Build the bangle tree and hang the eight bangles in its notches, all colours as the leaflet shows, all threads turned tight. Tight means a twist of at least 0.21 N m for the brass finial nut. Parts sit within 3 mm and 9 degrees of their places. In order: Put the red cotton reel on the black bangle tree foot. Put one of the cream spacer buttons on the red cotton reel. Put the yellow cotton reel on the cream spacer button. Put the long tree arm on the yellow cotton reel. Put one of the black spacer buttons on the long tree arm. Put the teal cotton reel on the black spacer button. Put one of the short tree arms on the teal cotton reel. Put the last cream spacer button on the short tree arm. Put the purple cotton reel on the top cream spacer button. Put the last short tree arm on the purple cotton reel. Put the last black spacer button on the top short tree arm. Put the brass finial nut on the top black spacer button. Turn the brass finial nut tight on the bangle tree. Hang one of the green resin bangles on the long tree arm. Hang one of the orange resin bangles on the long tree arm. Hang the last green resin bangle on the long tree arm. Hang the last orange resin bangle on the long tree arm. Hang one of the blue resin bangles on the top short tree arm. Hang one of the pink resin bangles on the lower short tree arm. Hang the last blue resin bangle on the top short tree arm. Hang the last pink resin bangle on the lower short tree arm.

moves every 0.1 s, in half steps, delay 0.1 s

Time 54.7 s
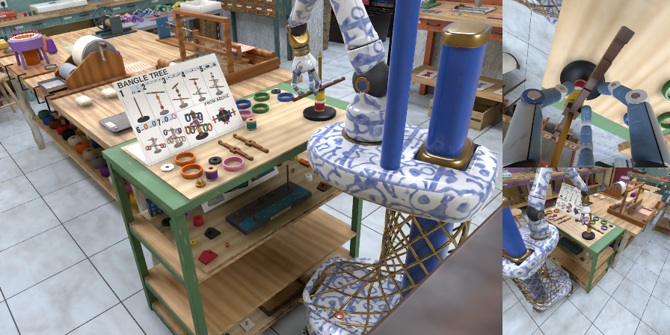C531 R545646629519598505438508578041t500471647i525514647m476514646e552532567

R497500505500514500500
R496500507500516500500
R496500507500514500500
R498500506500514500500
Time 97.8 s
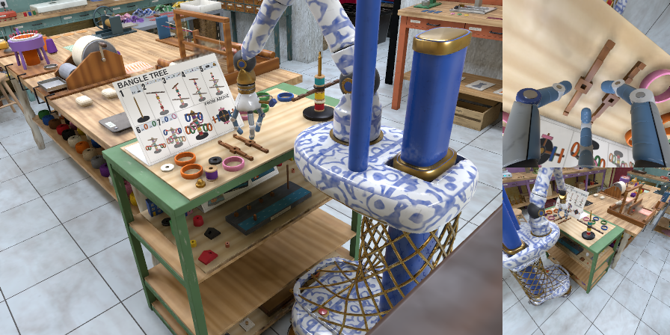C531 R487662581500600500424500435052t500466647i529517646m471517646e534536566

R496530511498500499500
R497536509
R501534504
R500528500
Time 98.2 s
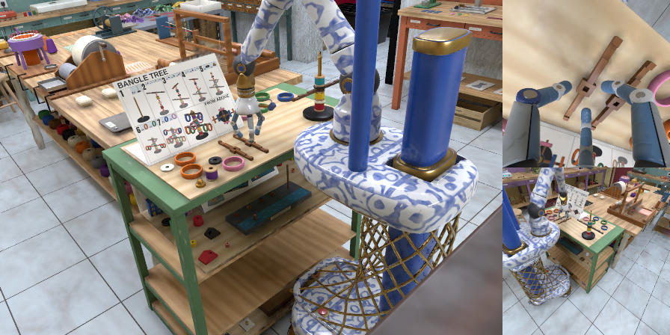C531 R486667583500600499424500435052t500466647i529517646m471517646e531539569

R500520500
R500508500
hold
hold
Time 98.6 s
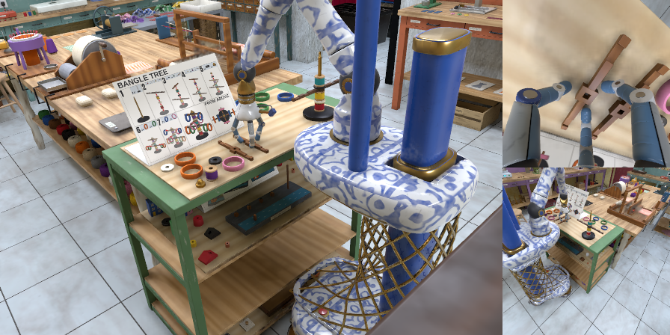C531 R486672583500600499424500435052t500466647i529517646m471517646e528541571

hold
Rt500503500i498499500m502499500
Rt500505500i496498500m504498500
Rt500505500m504498500
Rt500505500i496498500m504498500
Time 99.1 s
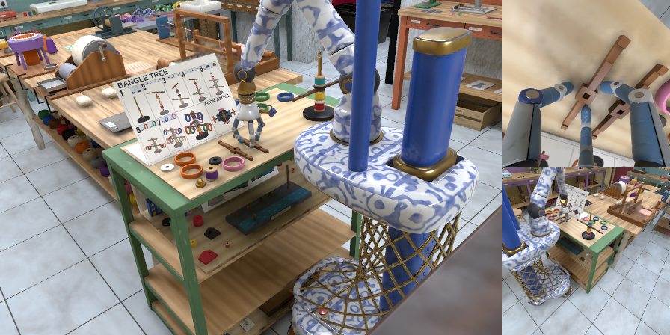C531 R486672583500600500424500435046t500470647i527516646m473516646e528541571

Rt500505500i496498500m504498500
Rt500505500i496498500m504498500
Rt500505500i496497500m504498500
Rt500505500i496497500m504497500
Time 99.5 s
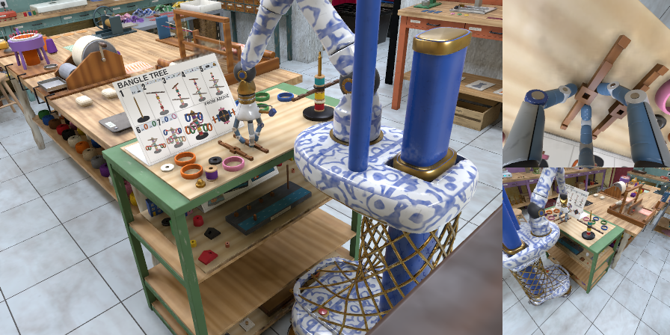C531 R486672583500600500424500435035t500476647i523514646m477513647e528541571

Rt500505500i496497500m504497500
Rt500500499i496497500m500499500
Rt500505498i495497498m506497498
Rt500510496i489493494m512493494
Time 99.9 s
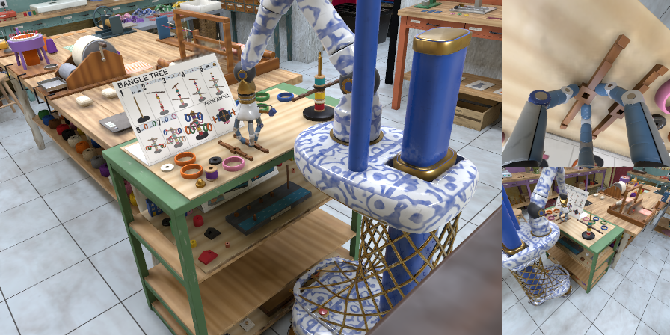C531 R486672583500600500424500435031t500478647i520512647m479512647e528541571

Rt500514494i484491491m518490491
hold
R500500500m516491492
hold
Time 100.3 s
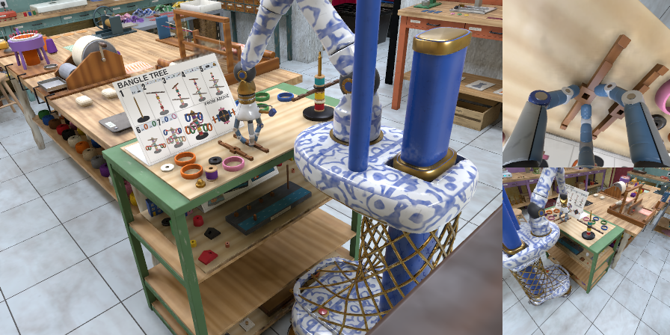C531 R486672583500600500424500435027t500480646i519511646m480511646e528541571

hold
R502474501
R507448504
R521428518
R536420529
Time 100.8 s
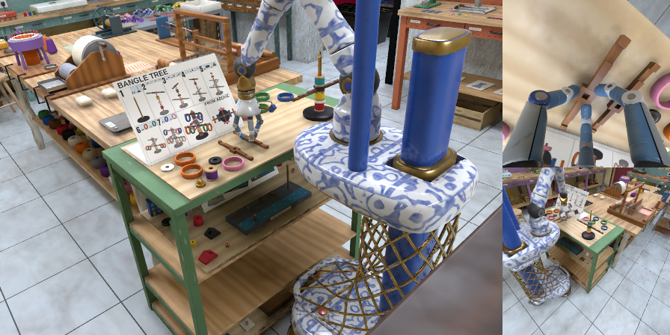C531 R487666583500600500424500435027t500480646i519512646m480511646e532538569

R548418540500500500500
R555422544
R557426545
R558426545
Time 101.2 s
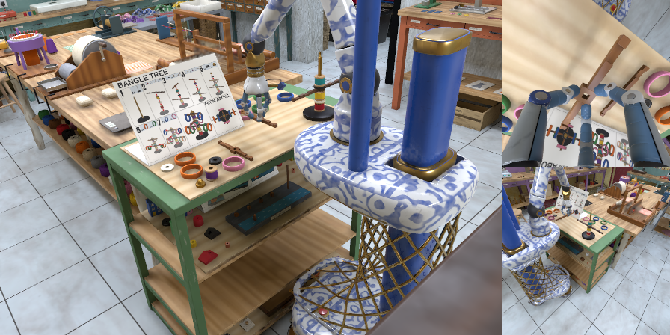C531 R496649591499600500424500435027t500480646i519512646m480511646e547530563

R560428548500498500500
R562430549
R562434549
R563434551
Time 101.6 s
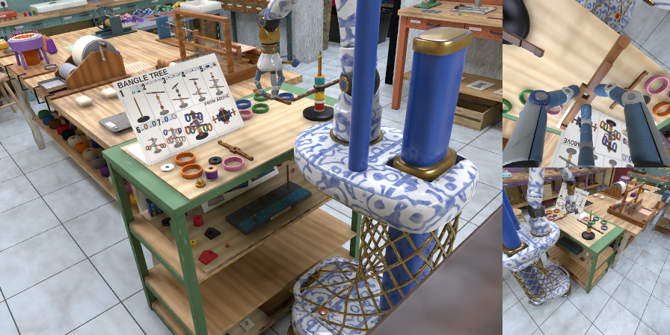C531 R509634600499600500425499434027t500480646i519512646m480511646e558525554

R565434552
R565436552
R565436552
R565436552501500498500
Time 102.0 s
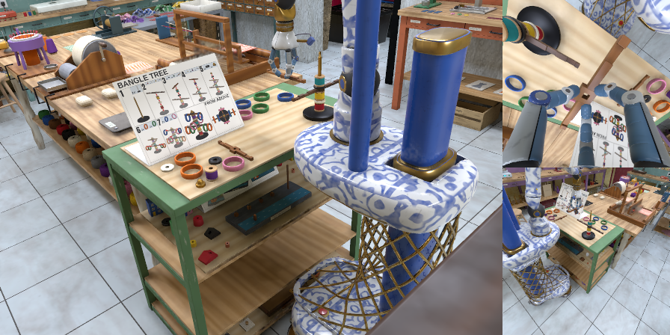C531 R523620611499600500425499434027t500480646i519512646m480511646e563523548

R567438552
R566440554
R566442554
R568442555
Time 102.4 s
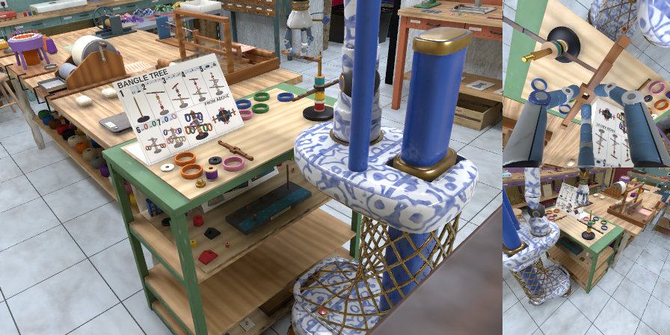C531 R537606622499600500425499434027t500480646i519512646m480511646e565523548

R569444553
R565454550
R548480538
R528502524
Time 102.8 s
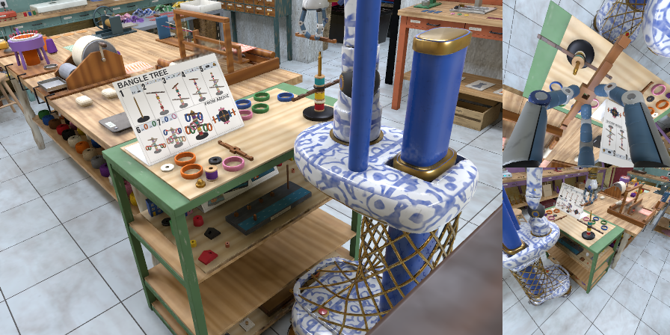C531 R552594633499600499425499434027t500480646i519512646m480511646e567524554

R513508511
hold
Ri486490493
hold
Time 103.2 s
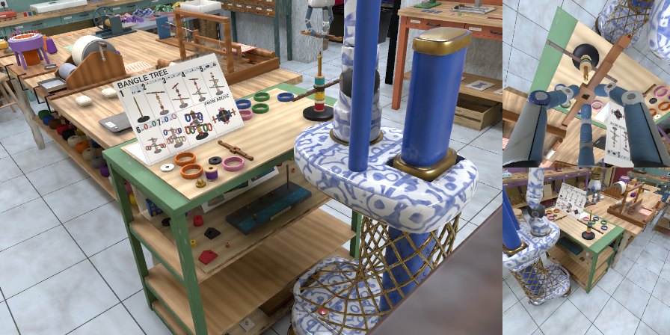C531 R556595636500600499425499434027t500480646i519512646m480511646e567525556

R498504499
R498522499502498501500
R498544499
R498554499503500499500
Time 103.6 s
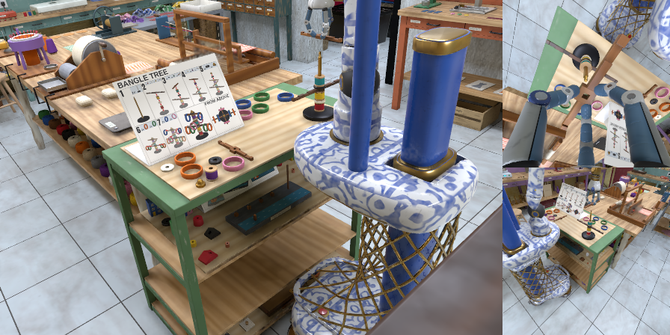C531 R556597636500600500425500434027t500480646i520511646m481512646e567525556

R498552499
R500540500
R500526500
R500512500
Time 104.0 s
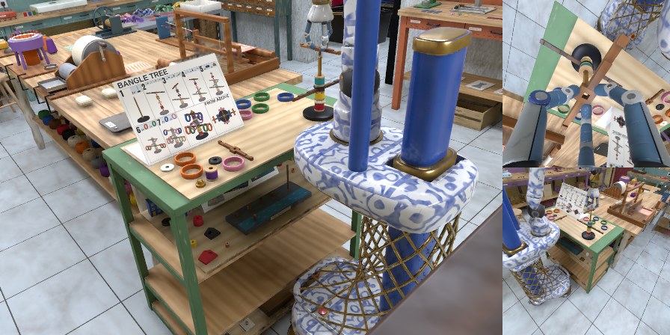C531 R555608636500600501425501434027t500480646i520511646m481512646e567525558

Ri485492493m515490492
hold
hold
R500510500
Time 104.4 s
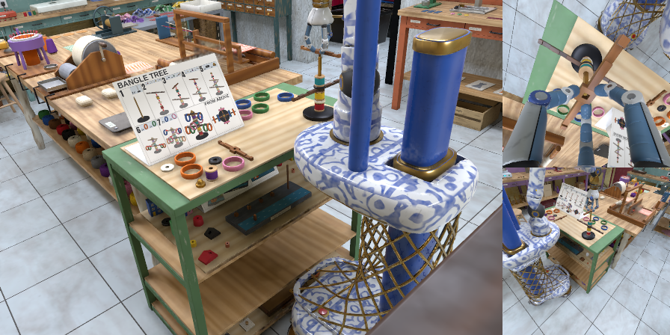C531 R555609636500600501425501434027t500480646i519511646m480511646e567525558

R500522500
R502528501
R502532501
R500548500
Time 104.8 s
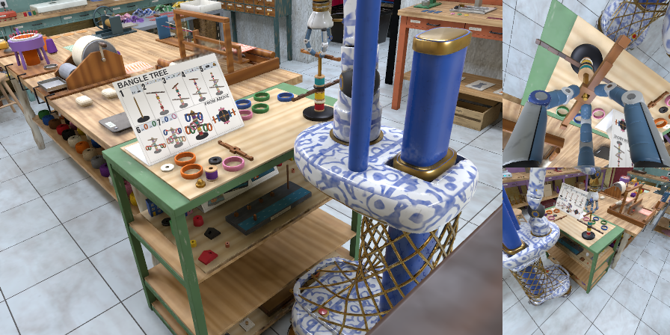C531 R555613636500600501425501434027t500480646i519512646m480511646e567525559

R500560500
R500562500
R501554498
R501538498
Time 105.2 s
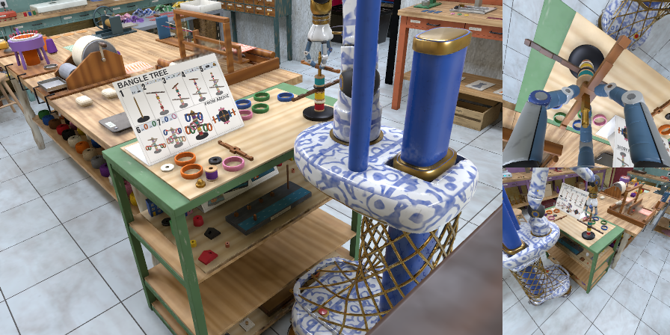C531 R555625636500600501425501434027t500480646i519512646m480511646e567527564

R500524500
R500510500i486490493
hold
hold
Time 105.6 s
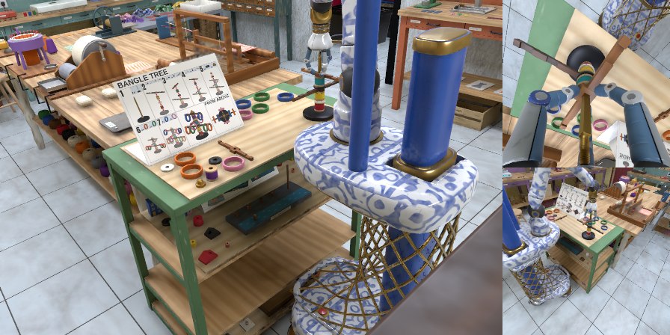C531 R555631636500600501425501434027t500480646i519512646m480511646e566528566

Rt500506498i493495497m508495497
Rt500501500i499500500m500500501
Rt500499500i501501500m499500500
Rt500499500i501501500m499501500
Rt500498499i502501500m499501499
Rt500498500i502501500m498501500
Rt500490500i508504500m492505500
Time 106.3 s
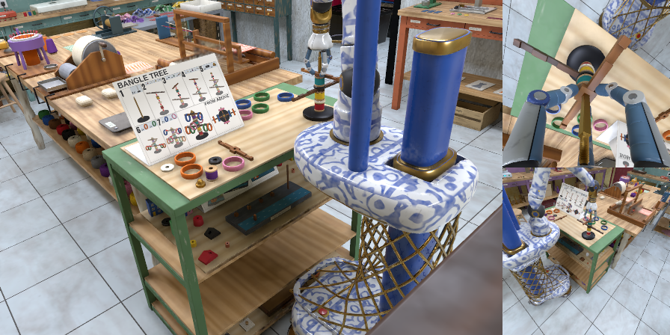C531 R555631636500600501425501434032t500477647i521513646m478512647e566528566

Rt500490500i508504500m491505500
Rt500492500i506503500m495503500
hold
hold
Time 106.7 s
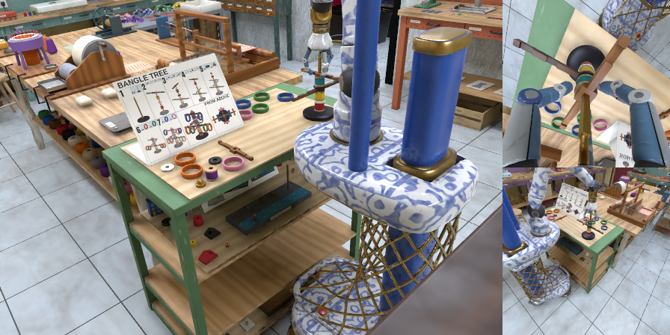C531 R555631636500600501425501434050t500467646i528517646m470517647e566528566

hold
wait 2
R498482487500504500500t500498500i502501500m498501500
R494464468500508500500
R482470435500516500500t500498500
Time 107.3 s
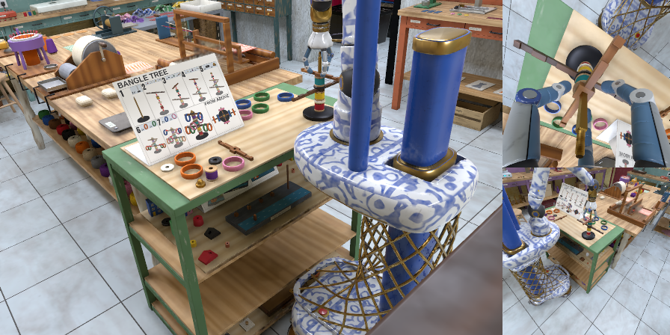C531 R555629634500600501424501435053t500465647i530518646m470517647e566527564

R470486409499522502500
R462496396497524501500
R458500395498524499500
R452504399498526499500
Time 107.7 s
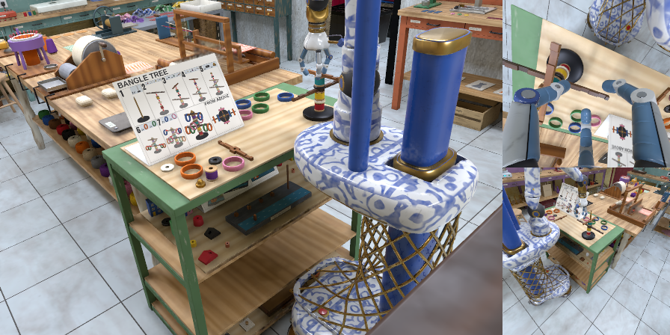C531 R548626615500600502414501448056t500464647i531518646m469518647e566523548

R449506402497526501500
R442506404496526501500
R437506407496526501500
R432510409497526501500
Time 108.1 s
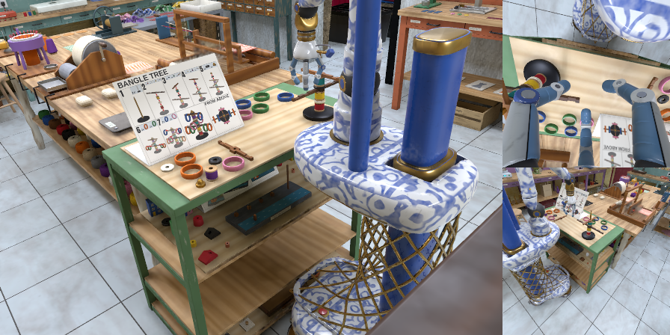C531 R536627594500600502406501466056t500464647i531518646m469518647e567522532

R429512412497524501500
R423512417497524501500
R421512422497526501500
R416514425497526503500
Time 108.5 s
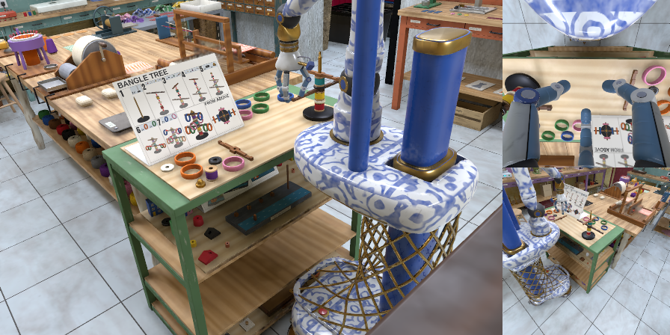C531 R521629576501600502401501484056t500464647i531518646m469518647e568523526

R411514427497526503500
R407516432497526503500
R405516438497526503500
R401518443497524503500
